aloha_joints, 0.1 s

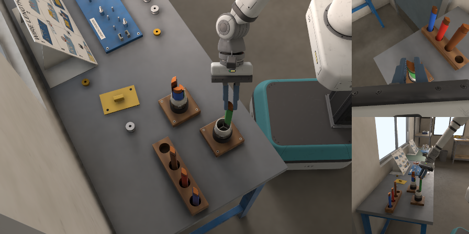R joints -22 27 122 -101 -42 -134, 470 322 231, 1 71 -71, 100 -3 -1, 15. Torso joints 576. Camera 586 824 1268, 3 -41 -91, -100 1 -4
[-0.383, 0.468, 2.130, -1.762, -0.725, -2.335, 0.13, 0.576]

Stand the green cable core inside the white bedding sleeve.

[-0.383, 0.470, 2.130, -1.759, -0.726, -2.339, 0.00, 0.576]
